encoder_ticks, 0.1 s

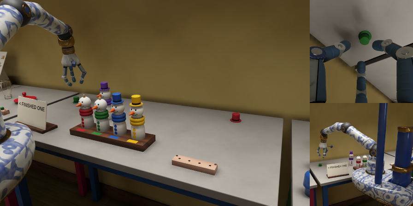R joints -6 56 -9 54 9 62 -96, 712 16 123, 15 0 -99, -6 100 -1, 45, tips 0 -30 147, 27 15 146, -27 15 147. Torso joints 473. Base. Camera -455 -538 392, 94 12 -31, 11 -99 -4
1985,2683,1943,2663,2147,2756,952,45,0,-30,147,27,15,146,-27,15,147,473,0,0,2048

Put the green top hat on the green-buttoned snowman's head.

1975,2758,1950,2588,2141,2744,954,45,0,-31,147,27,15,146,-27,15,146,473,0,0,2048
